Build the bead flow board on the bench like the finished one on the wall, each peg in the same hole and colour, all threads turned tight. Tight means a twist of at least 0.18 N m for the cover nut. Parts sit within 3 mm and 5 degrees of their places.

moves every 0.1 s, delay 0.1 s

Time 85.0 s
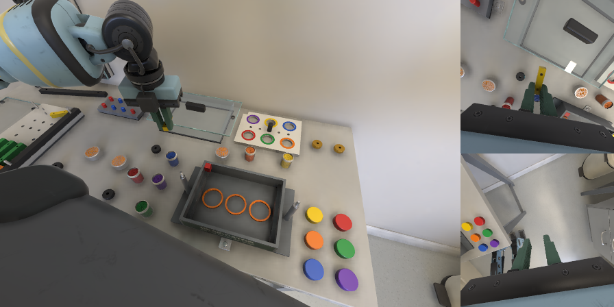C553 R607564245500600501591501459026e633535177 L460586335500600501600500495011e388539311

B503535510
B503537511
B504538511
B504538511
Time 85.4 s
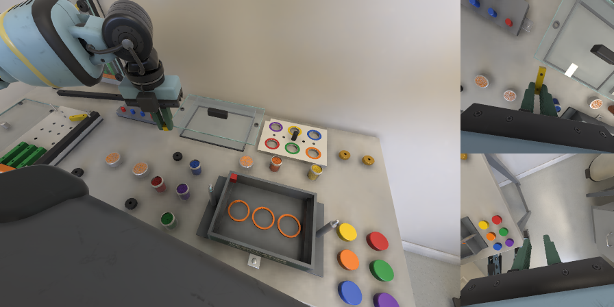C553 R607564245500600501591501459026e631535178 L460586335500600501600500495011e385539312

B504538511
B503538511
B503538510
B504537510
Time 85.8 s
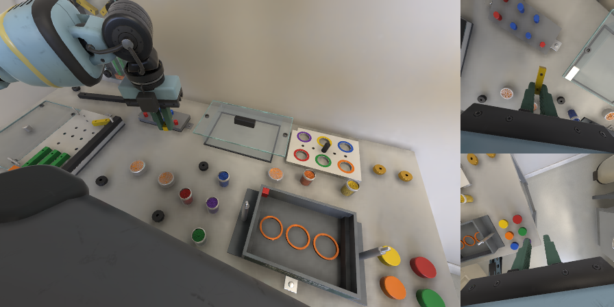C553 R607564245500600501591501459026e633534177 L460586335500600501600500495011e388539311

B504536510
B503534510
B503531509
B503528508
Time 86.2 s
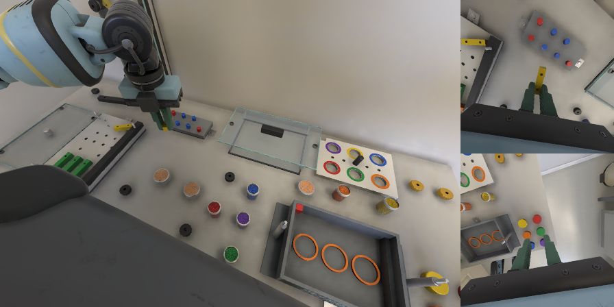C553 R607564245500600501591501459026e633534177 L460586335500600501600500495011e388539311

B502525507
B502522506
B502518505
B502514504
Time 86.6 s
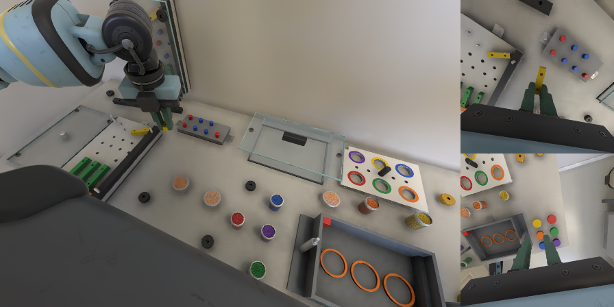C553 R607564245500600501591501459026e632534177 L460586335500600501600500495011e386539311

B501510503
B500505501
hold
hold
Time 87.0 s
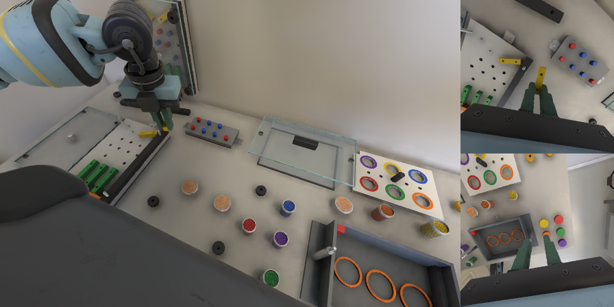C553 R607564245500600501591500459026e633534177 L460586335500600501600500495011e388539311

hold
hold
hold
hold
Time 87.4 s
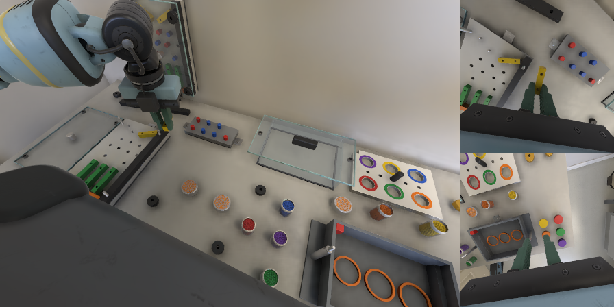C553 R607564245500600501591501459026e633534177 L460586335500600501600500495011e388539311

hold
L490500503500496500500
L479500507500490500500
L466500512500482500500
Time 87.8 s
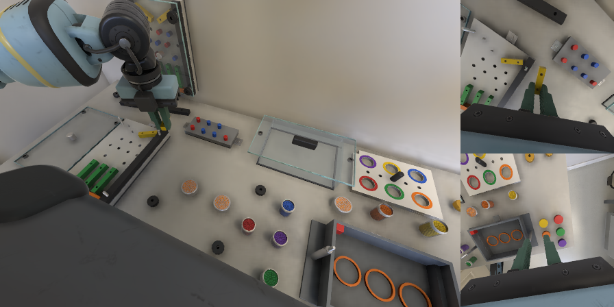C553 R607564245500600501591501459026e632534177 L457586336500600501600500499011e386539310

L457500515500475500500
L451502516500470500500
L451506516500469500500
L460514513500473500500
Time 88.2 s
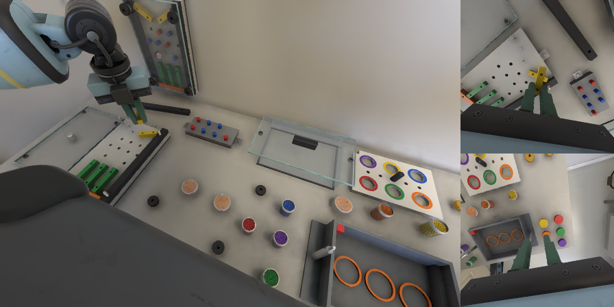C553 R607564245500600501591501459026e633535177 L439587343500600501593499537011e377540302

L472522510500480500500
L486523505501488501500
L496519502
L500510500500499500500
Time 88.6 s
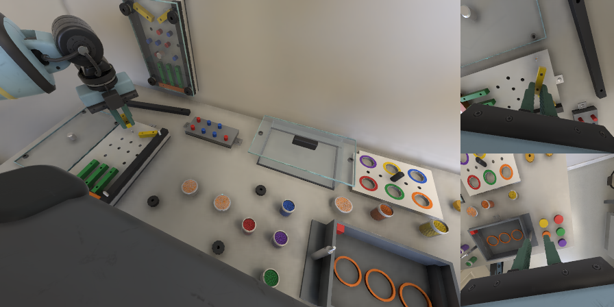C553 R607564245500600501591501459026e633535177 L429595346500600501581500559011e371541296

hold
L500500500
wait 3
L500500499
hold
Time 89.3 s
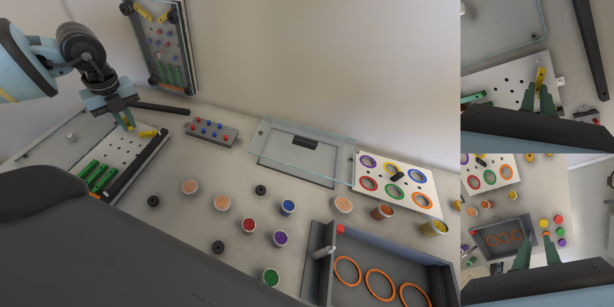C553 R607564245500600501591501459026e633534177 L429597346500600501580499560011e371542296

hold
hold
L500501500
L500503500
L500504500
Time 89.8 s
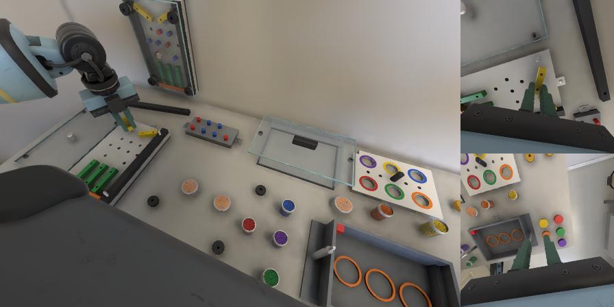C553 R607564245500600501591501459026e633534177 L429597346500600501580499559011e371542295

L500504500
L500504500
L500505500
L500505501
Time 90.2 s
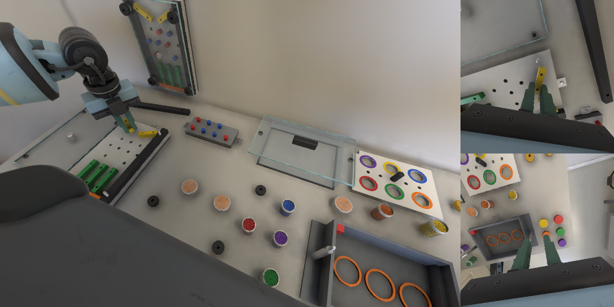C553 R607564245500600501591501459026e633534177 L429599346500600501580499559011e371542295

L500504501
L500504500
L500505500
L500504500
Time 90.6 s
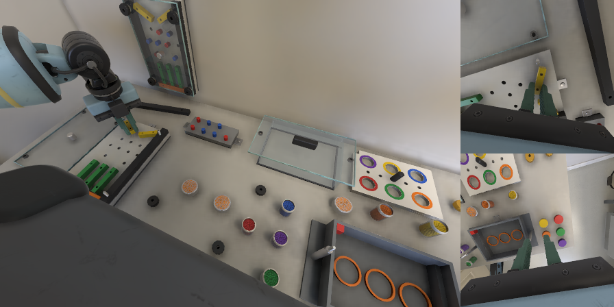C553 R607564245500600501591501459026e633534177 L429601346500600501580499559011e371542296

hold
hold
L500501500500500500514
hold
hold
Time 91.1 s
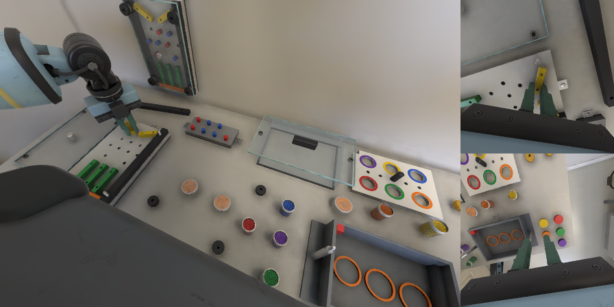C553 R607564245500600501591501459026e633535177 L429601346500600501580499559014e371543296

hold
L500494500
L500485500500499500500
L501476505501495500500
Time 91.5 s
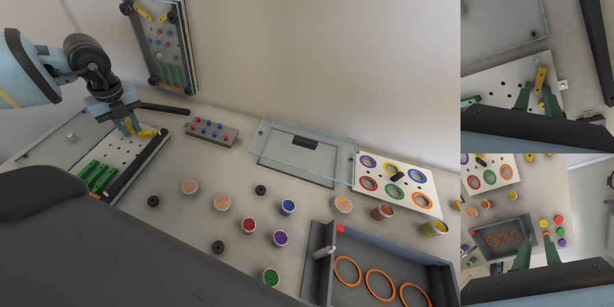C553 R607564245500600501591501459026e633535177 L429601346500600501580500559025e371543296

L502468512501487499500
L504470525500480497500e511491514
L506481540500475496500
L507491550501472496500
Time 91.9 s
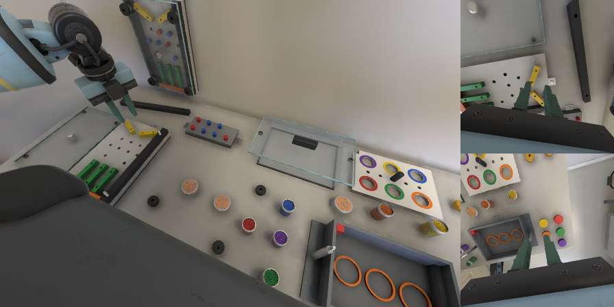C553 R607564245500600501591501459026e633535177 L429590350501600502572498569025e373540298

L508499552501472497500
L507506546500475497500
L505514536500480497500
L503519523500486498500
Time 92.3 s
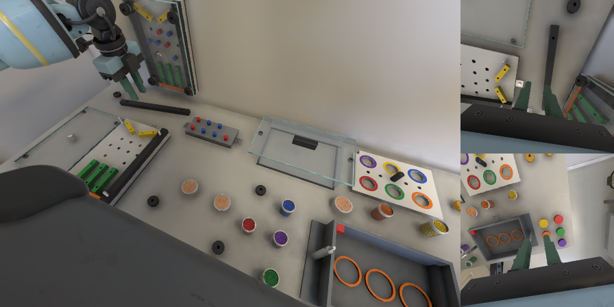C553 R607564245500600501591501459026e633534177 L433588372507600503535495593025e384540309

L501519511501493499500
L500514503
hold
hold
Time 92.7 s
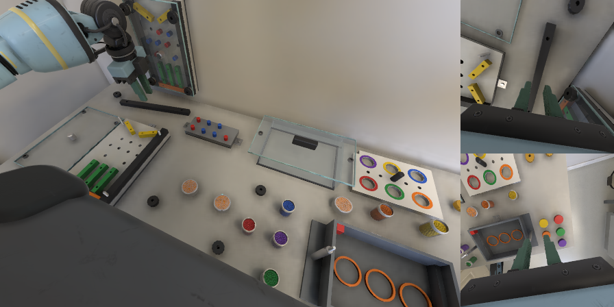C553 R607564245500600501591501459026e633534177 L434595378508600504523494597025e388542311

hold
L501513500
L502525500
L502527500
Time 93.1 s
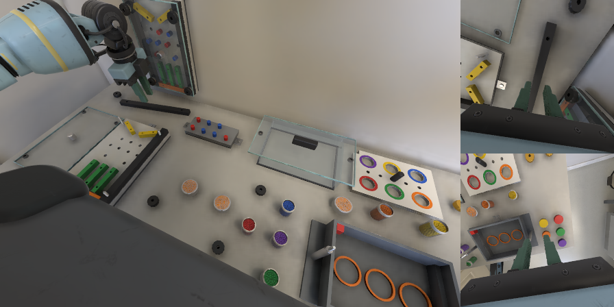C553 R607564245500600501591501459026e633535177 L434597378508600505523493597025e388543311

L501520501
L501511501
hold
hold
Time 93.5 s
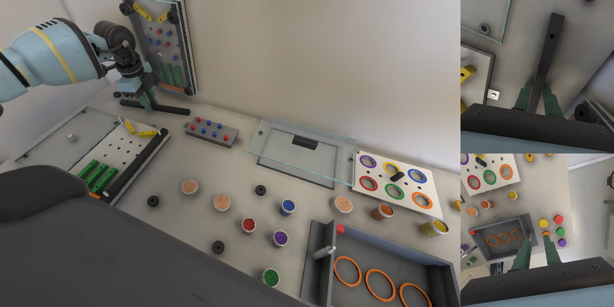C553 R607564245500600501591501459026e633534177 L434606379508600505523494597025e389546312

hold
L500500499500500500484
hold
L500500500
hold
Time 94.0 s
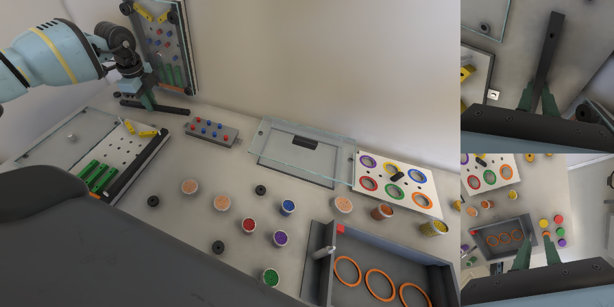C553 R607564245500600501591501459026e633535177 L435606378508600505523494597018e389546312

L500494500
L500484500
L499472500
L498461498e498484500
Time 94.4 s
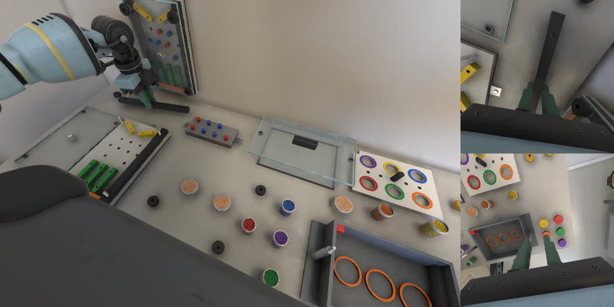C553 R607564245500600501591501459026e633534177 L435603378508600505523494597017e389545311

L496461492499505500500
L492472484500514501500
L489485479500522502500
L487492477500525502500
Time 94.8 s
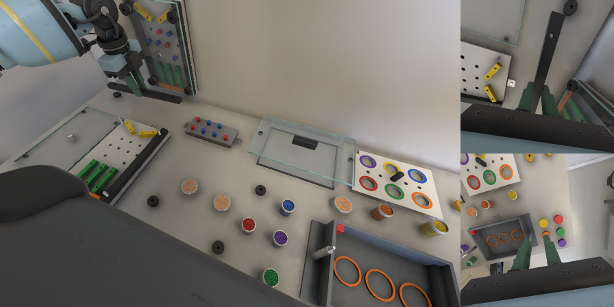C553 R607564245500600501591501459026e633534177 L432588374508600504536494593017e385540310

L487496476500526501500
L487498476499526501500
L487499477499526501500
L488500478499526501500
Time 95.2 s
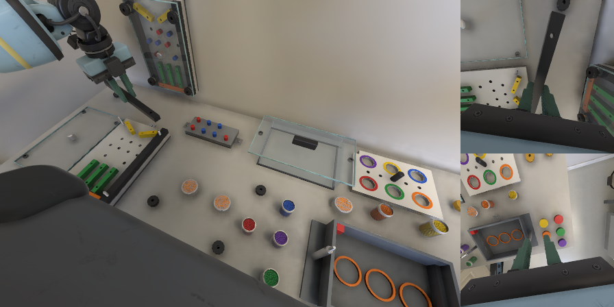C553 R607564245500600501591501459026e633535177 L426586364506600501569495573017e378540303

L488501478500526501500
L489500479500526501500
L489499479499527500500
L489500479499527500500
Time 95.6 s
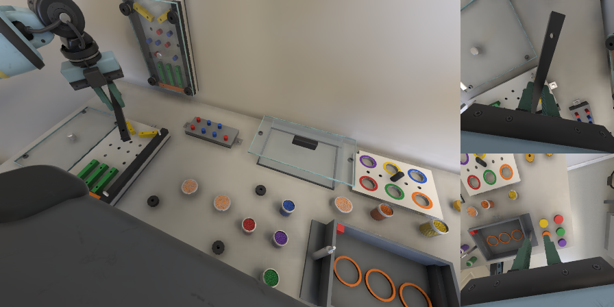C553 R607564245500600501591501459026e633535177 L421586354504600499591496541017e372540297

L488500478499526500500
L488500478499526500500
L487500477499526500500
L487501476499526500500
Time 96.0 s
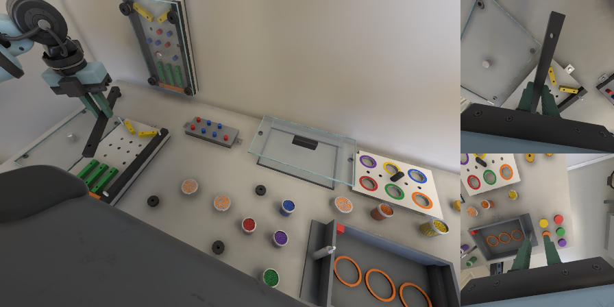C553 R607564245500600501591501459026e633535177 L416586345503600496600497502017e367539290

L487502476498526499500
L487506476498525499500
L490510481499519499500
L495514490499510500500
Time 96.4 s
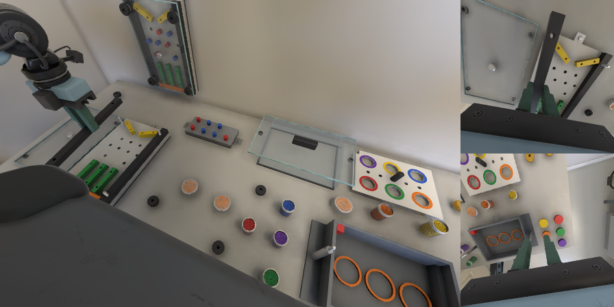C553 R607564245500600501591501459026e633535177 L411588335502600494594496466017e361539281

L498512497499504500500
L500507500
hold
hold
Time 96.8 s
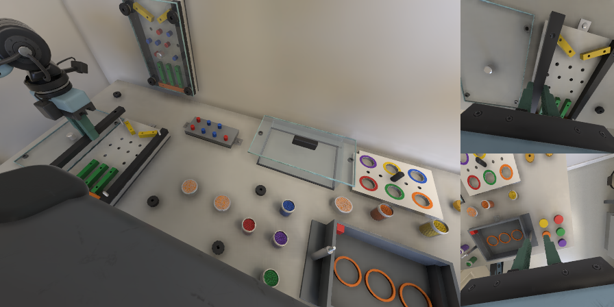C553 R607564245500600501591501459026e633534177 L410592333502600493592496460017e360539278

hold
L500500501501500501500
L500502501
L500504500501500501500
L500505500
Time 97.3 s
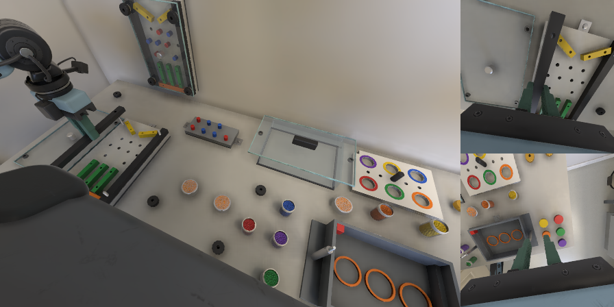C553 R607564245500600501591501459026e633534177 L410592334501600494592497460017e360539279

L500505500
L499506500
L499506500
L500505500
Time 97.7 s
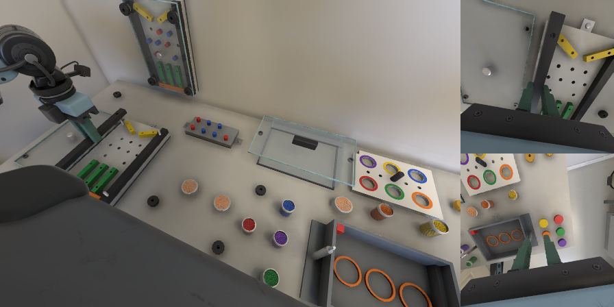C553 R607564245500600501591501459026e633534177 L410595334500600494592497460017e360539278

L500505500
L500505500
L500506500
L500506500
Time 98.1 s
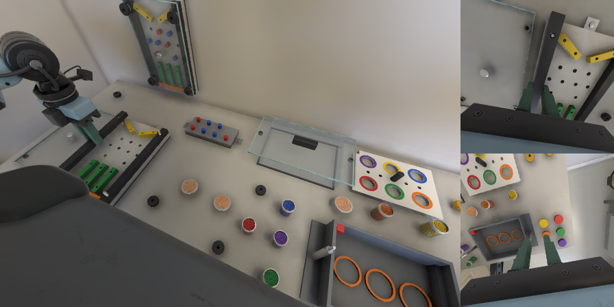C553 R607564245500600501591501459026e633535177 L410597334500600494592498460017e360539278

L500506500
L500505500
L500505500
L500505500
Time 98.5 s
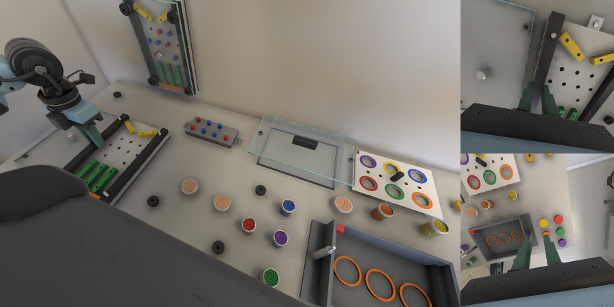C553 R607564245500600501591501459026e633535177 L410600334500600494592497460017e360539279

L500504500
L500502500
hold
hold
L500502500500500500510
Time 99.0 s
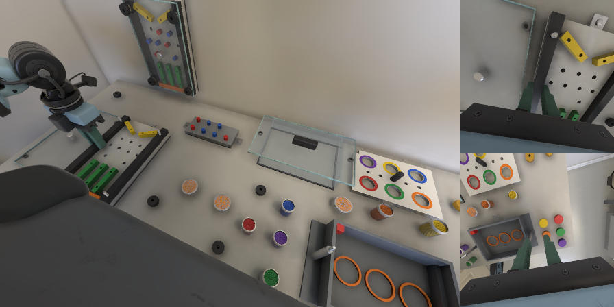C553 R607564245500600501591501459026e633535177 L410601334500600494592497460017e360539279

L500501500500500500509
hold
hold
L500495500
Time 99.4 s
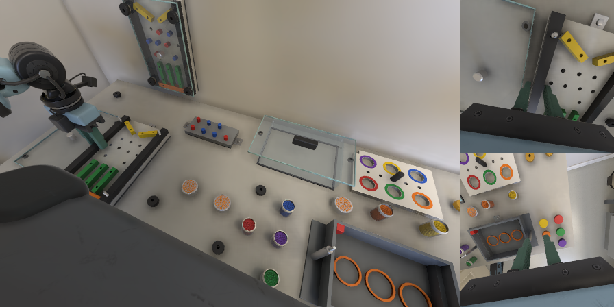C553 R607564245500600501591501459026e633534177 L410601334500600494592497460026e360539279

L500485500
L505475502500496500500
L513467505501490501500
L526471510501485501500
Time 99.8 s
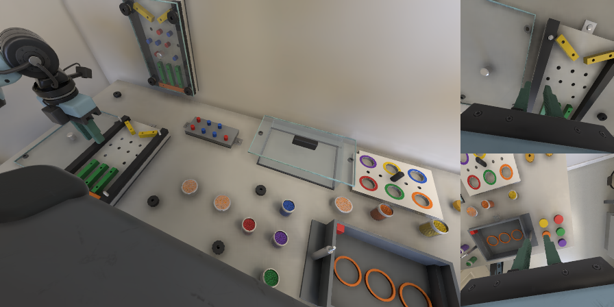C553 R607564245500600501591501459026e633535177 L411594334500600494593498464026e361539279

L540482515501482501500
Re499500500 L549492518501479501500e526501541
L551497520501477501500e529498542
L551499520502476501500
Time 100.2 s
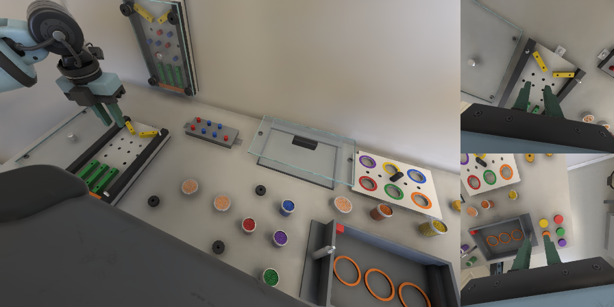C553 R607565246500600501591501459026e633535177 L428587341500600496600499492026e368541292

L551500519502476501500
L552500519502476501500
L552501519502476501500
L551501519502477500500
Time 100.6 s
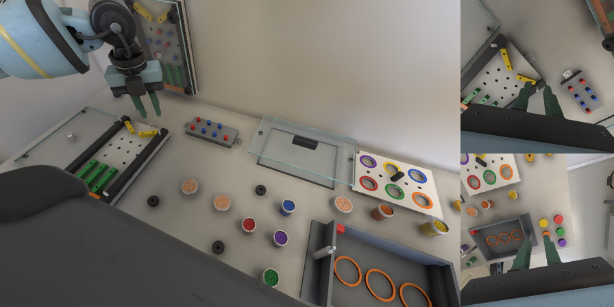C553 R607564245500600501591500459026e633535177 L450587349500600498596501527026e383539308

L550500519502479500500
L546503518502482500500
L539507515501485500500
L527512510501490499500
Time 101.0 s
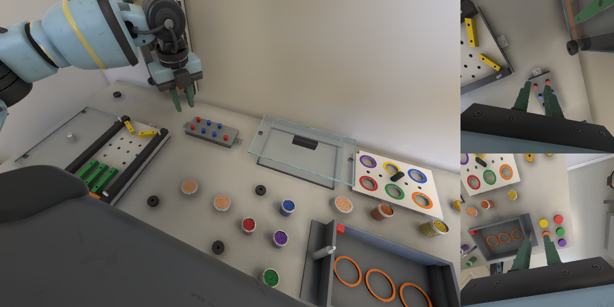C553 R607564245500600501591500459026e633535177 L471588356500600500584500554026e402540319

L512514505501495499500
L502513501
hold
hold
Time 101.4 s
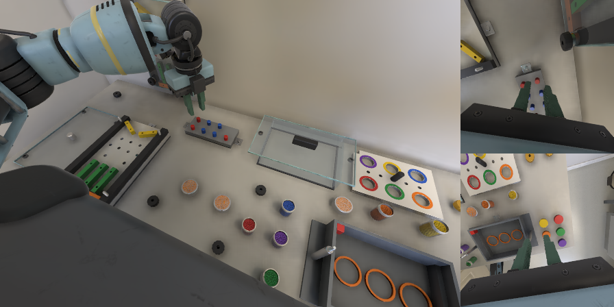C553 R607564245500600501591501459026e633535177 L476593358501600501580499560026e409542322

hold
L500511500500501500494
L500521500e501506500
L500523500500501501500e501505500
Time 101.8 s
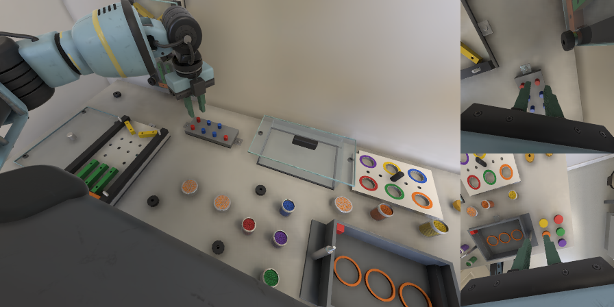C553 R607564245500600501591501459026e633535177 L476596358501600501581499559021e408543322

L501516500
L500510500
L500503500
hold
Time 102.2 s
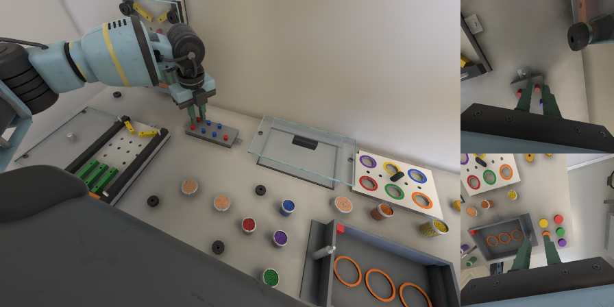C553 R607564245500600501591501459026e633535177 L476602358500600501581500558020e409545322

hold
L500500500500500499487
hold
L500500500500500500500
hold
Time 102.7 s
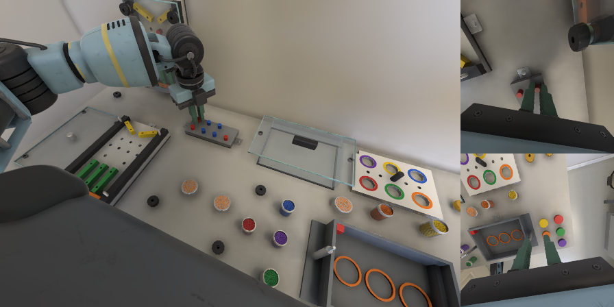C553 R607564245500600501591501459026e633535177 L476602358501600501581499558011e408545322

L500498500
L500490500
L499479500
L496467498
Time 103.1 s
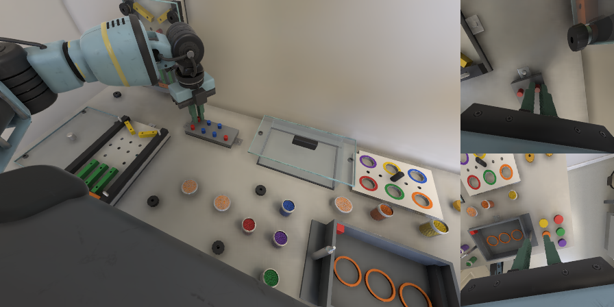C553 R607564245500600501591501459026e633535177 L476600358500600501581499558011e409545322

L490461495
L476468489
L461480482
L452490478
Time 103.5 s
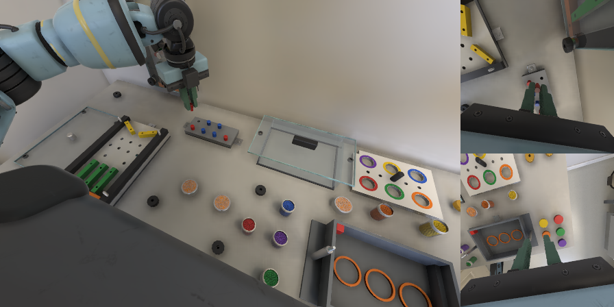C553 R607564245500600501591501459026e633535177 L471586356500600501581499558011e403540320

L450497476499499500500
L450500476
L450501476
L451504477
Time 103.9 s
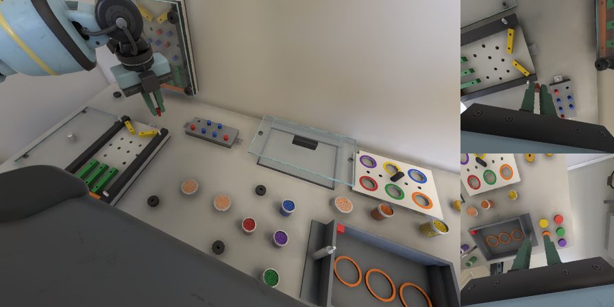C553 R607564245500600501591501459026e633535177 L450584346501600501581499559011e384539308

L455510478500499501500
L468520485
L482528492500500500500
L493527497
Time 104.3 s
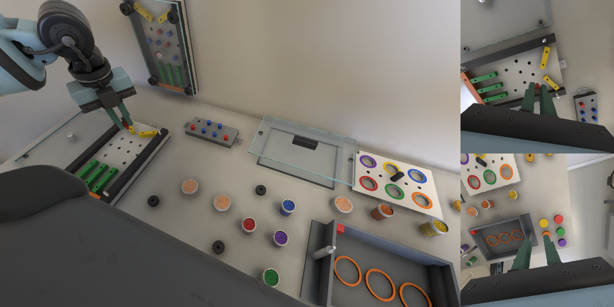C553 R607564245500600501591501459026e633535177 L432588338500600502580499560011e370540294

L498520499
L500510500
hold
hold
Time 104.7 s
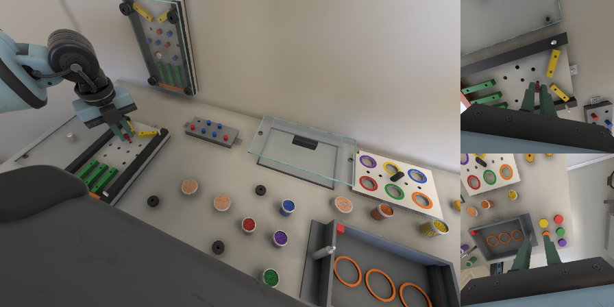C553 R607564245500600501591501459026e633535177 L430597337500600501580499559011e368541291

hold
L501502500
L501504501
L500504501
L500504500
